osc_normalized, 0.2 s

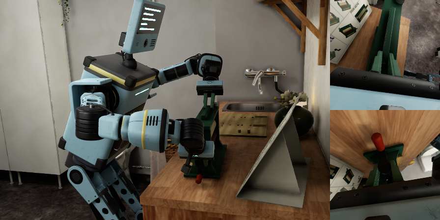R 501 -363 957, -5 70 -71, -100 -5 2, 29. L 487 -88 1095, 3 -71 -71, -100 -5 0, 16. Base. Camera 727 -1421 1381, -30 93 -21, 95 30 -6

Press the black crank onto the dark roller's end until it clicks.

[-0.002, 0.032, 0.000, 0.000, 0.000, 0.000, 1.00, 0.000, 0.000, 0.000, 0.000, 0.000, 0.000, 0.85, 0.000, -0.001, -0.001]
